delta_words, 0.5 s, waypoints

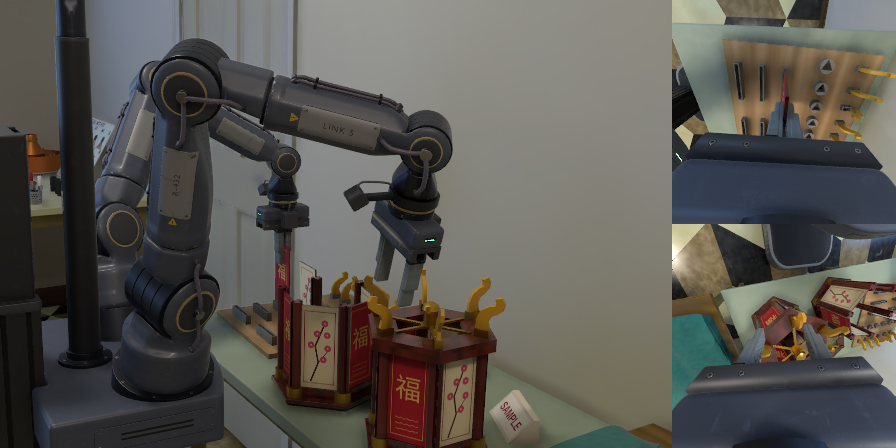R 90 349 1159, -14 96 26, -45 -29 84, 56. L -109 499 1848, 0 100 0, 88 0 47, 3. Base. Camera 642, 1 22 98, 100 -2 0

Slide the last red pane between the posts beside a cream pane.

R near 1 tipaway 0 L right 2 up 115 near 139 ccw 20 close 3 B500500500
